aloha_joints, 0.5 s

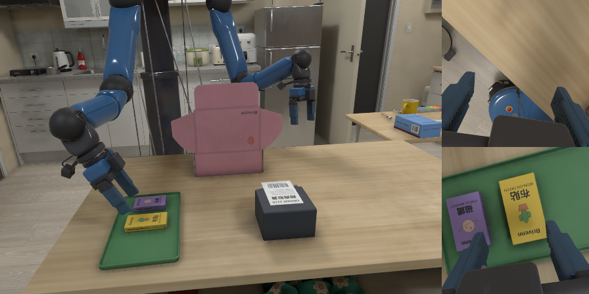R joints 42 33 61 27 -96 -92, 547 -503 871, 27 37 -89, 79 -61 -1, 71. L joints 3 15 102 4 -110 -2, 538 224 919, 13 -5 -99, -1 -100 5, 94. Torso joints 706. Base. Camera 1206 -751 1247, -72 60 -35, 65 76 -4
[0.048, 0.260, 1.781, 0.062, -1.911, -0.033, 1.00, 0.738, 0.575, 1.062, 0.475, -1.674, -1.609, 0.75, 0.706, 0.000, 0.000, 0.000]

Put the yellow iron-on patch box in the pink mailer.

[0.047, 0.261, 1.780, 0.061, -1.911, -0.032, 1.00, 0.738, 0.652, 0.918, 0.481, -1.625, -1.674, 0.75, 0.706, 0.000, 0.000, 0.000]
